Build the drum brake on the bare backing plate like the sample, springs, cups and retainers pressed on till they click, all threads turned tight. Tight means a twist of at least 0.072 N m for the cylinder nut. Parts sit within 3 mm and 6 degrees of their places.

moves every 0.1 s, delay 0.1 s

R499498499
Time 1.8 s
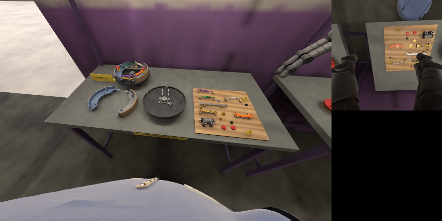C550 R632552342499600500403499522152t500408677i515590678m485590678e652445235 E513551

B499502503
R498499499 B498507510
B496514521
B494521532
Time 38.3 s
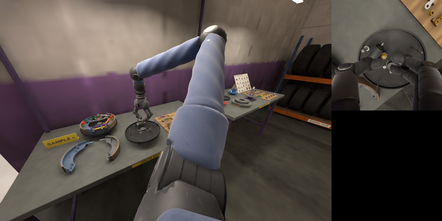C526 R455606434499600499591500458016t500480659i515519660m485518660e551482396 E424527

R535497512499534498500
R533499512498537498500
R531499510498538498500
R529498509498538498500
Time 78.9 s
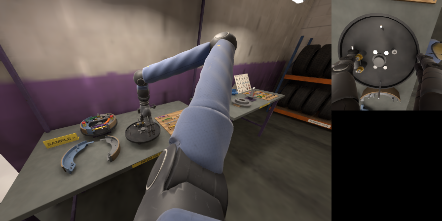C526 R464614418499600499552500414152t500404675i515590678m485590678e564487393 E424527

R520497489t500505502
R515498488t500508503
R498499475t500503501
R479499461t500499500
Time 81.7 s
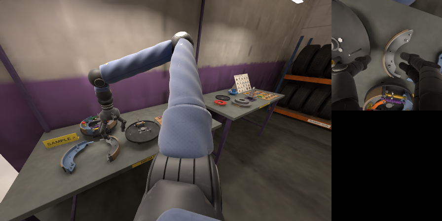C526 R415609392501600500423501437074t500448677i515545678m485545678e518486406 E424527

R491522496500514501500t500503499i500495499m500495499
R496517497500507501500t500501500i500499500m500499500
R500508499t500505500i500499500m500498500
Rt500503500i500502500m500502500
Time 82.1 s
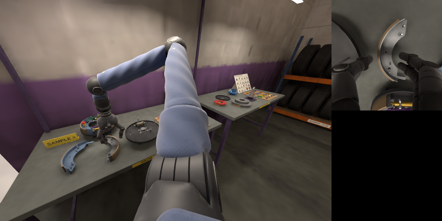C526 R411618391501600500412501452067t500452676i515542678m485542678e510490408 E424527

Ri500502500
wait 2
R500499499
R502499497500501500500
R505498495500504500500
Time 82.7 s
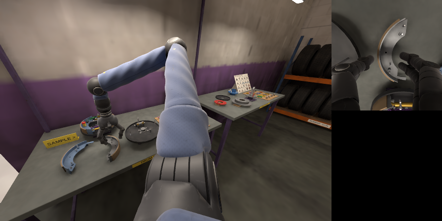C526 R411619391500600500412500452066t500455676i515543678m485543678e511491409 E424527

R506498493500507500500
R505498494500509500500
R504498495500509500500
R504498495500508500500
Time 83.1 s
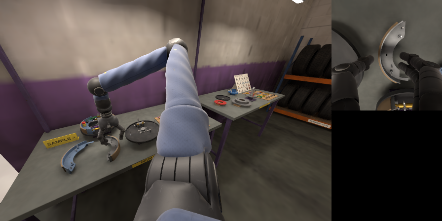C526 R413619389500600499408500460066t500455676i515543678m485543678e512492409 E424527

R503498495500505500500
hold
R501499498
hold
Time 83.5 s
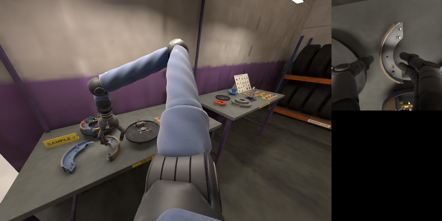C526 R414618388500600499405500467066t500455676i515543678m485543678e513492409 E424527

hold
hold
R501498499
R502497498
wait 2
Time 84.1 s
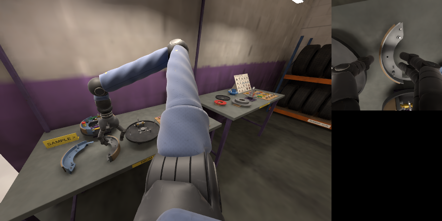C526 R415618388500600499406500467066t500455676i515543678m485543678e513492409 E424527

hold
R501509499
R501519500
R500523500
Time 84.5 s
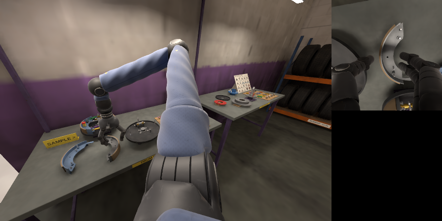C526 R414620388500600499406500467066t500455676i515543678m485543678e513493410 E424527

R500521499
R501517498
R501512498
R501507499
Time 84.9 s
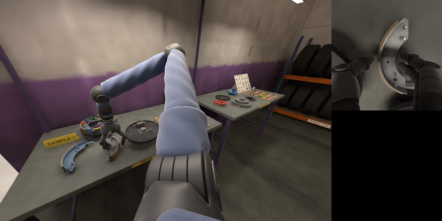C526 R415630388501600499406501467066t500455676i515543678m485543678e510497412 E424527

R501504499
hold
hold
hold
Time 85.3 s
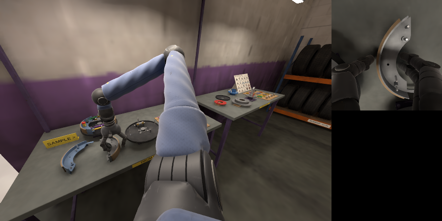C526 R414632388500600499406500467066t500455676i515543678m485543678e509499412 E424527

Rt500505500i500495500m500495500
hold
Rt500505500i500495500m500495500
Rt500505500i500495500m500495500
Rt500505500i500495500m500495500
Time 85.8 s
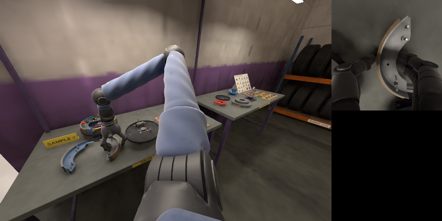C526 R414632388500600499406500467056t500460676i515539678m485539678e509499412 E424527

Rt500505500i500500501m500501500
Rt500505500i500501500m500501500
Rt500501500i500499500m500499500
Rt500512497i500489498m500488498
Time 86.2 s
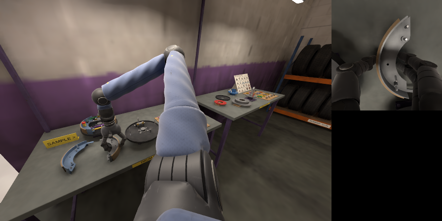C526 R415632388500600499406500467051t500465677i515538678m485538678e509499412 E424527

Rt500525492i500478495m500478495
Rt500534486i500472491m500472491
Rm500473492
Rt500534486i500472491m500472492
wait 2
R501489499
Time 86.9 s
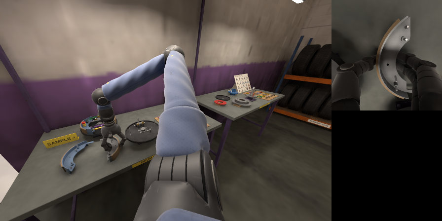C526 R415632388500600499406500467045t500467676i515535678m485535678e509499412 E424527

R501479499
R500468498
R499457498
R500447498
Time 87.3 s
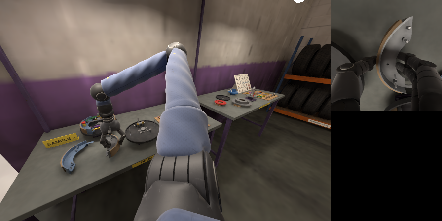C526 R415624388501600499406500467045t500467676i515535678m485535678e512496411 E424527

R502443500e516477488
R509446505e522482489
R518453510e528478485
R528471517e532469477
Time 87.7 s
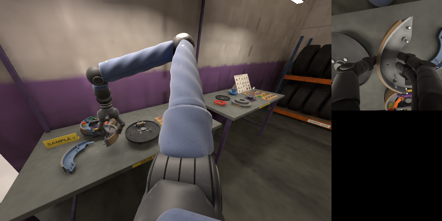C526 R419600390500600499406500467045t500467676i515535678m485535678e523484404 E424527

R536487522e530461470
R542496525e532468471
R546496528e538485480
R550497530e543498486
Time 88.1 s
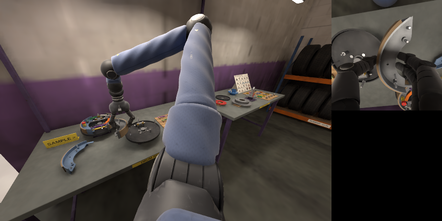C526 R433598400500600499406500467045t500467676i515535678m485535678e533473395 E424527

R551496531e542500487
R551496531e538498484
R551495531e534497483
R550495530502501499500e530496482
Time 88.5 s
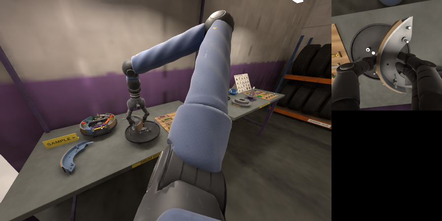C526 R454598413500600498406499467045t500467676i515535678m485535678e552472388 E424527

R547495528e525495483
R543498525e523502489
R535503520e520510497
R525508515e513511501
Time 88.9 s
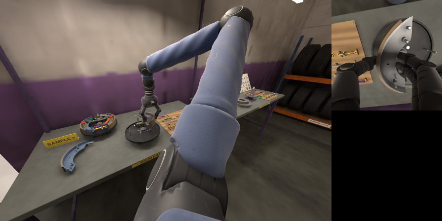C526 R473599426500600499405499468045t500467676i515535678m485535678e564471381 E424527

R513511508e504508505
R505509502e499506506
R501504499e498504505
Re499503503
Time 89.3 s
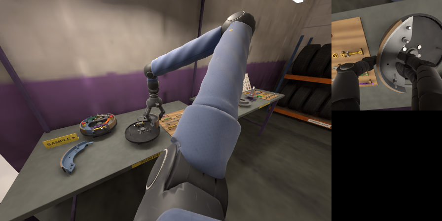C526 R478604429501600499405500468045t500467676i515535678m485535678e568474382 E424527

hold
hold
R501496498501500501500
R501496498502500502500
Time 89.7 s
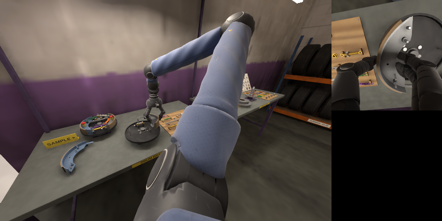C526 R478605429500600499405500468045t500467676i515535678m485535678e568475382 E424527

R501496498502500502500
R501496498502500502500
R500497498503500502500
R500497498503500503500
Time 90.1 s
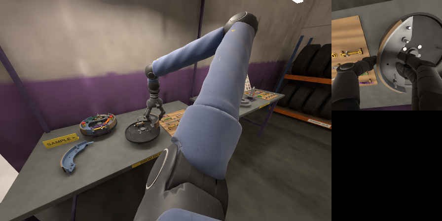C526 R478605429498600502405499468045t500467676i515535678m485535678e571475381 E424527

hold
R502495499502500502500
R501496498503500502500
R501496498503500503500
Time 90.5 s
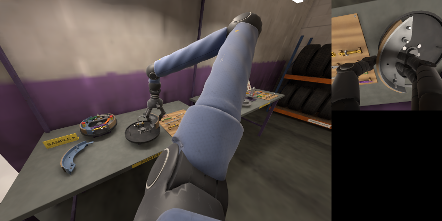C526 R478605429496600505405497468045t500467676i515535678m485535678e573475379 E424527

hold
R501496498502500502500
R500497498503500502500
R501497498503500502500
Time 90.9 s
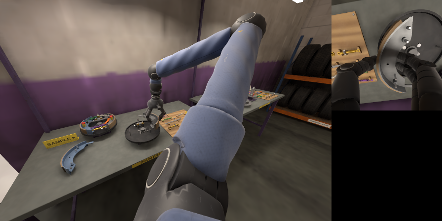C526 R478605429493599507405496468045t500467676i515535678m485535678e576476378 E424527

R501497498502500502500
R501499498
R500501498
R500502499
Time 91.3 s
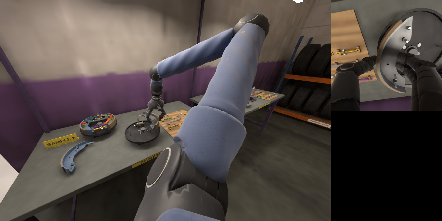C526 R478606429491599509406495468045t500467676i515535678m485535678e578477377 E424527

R500502499
R501502499
R501501498
R501501498
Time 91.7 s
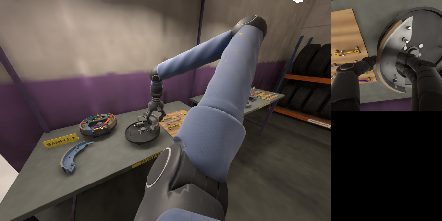C526 R478608429491599509406495468045t500467676i515535678m485535678e577478378 E424527

R500502498
R500502498
R501502498
R501502498m500472491
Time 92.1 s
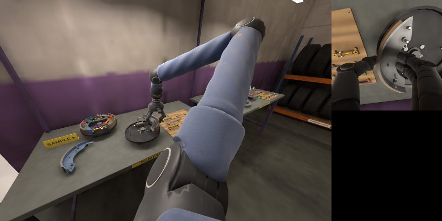C526 R478610429491599509406495468045t500467676i515535678m485535678e577479379 E424527

R501502498
R501502498
R501502498
R500502498
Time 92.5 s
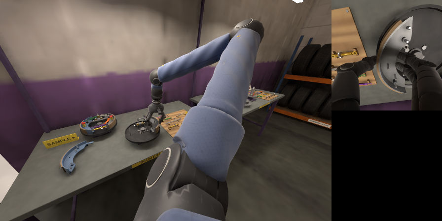C526 R478613429491599509406495468045t500467676i515535678m485535678e577480380 E424527

R500502498
R501502498
R501502498
R501502498
